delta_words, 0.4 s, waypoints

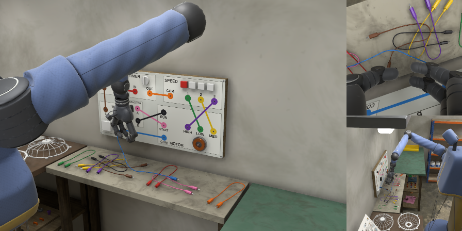R -216 561 1471, 2 98 21, -64 -15 75, 21, tips 0 -22 159, 15 21 160, -15 20 160. Base. Camera 1526, 0 29 96, 100 1 0

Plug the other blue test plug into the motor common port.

R right 124 down 22 near 68 tipnear 6 cw 23 tipleft 1 open 1t500499500i500500500m500500500
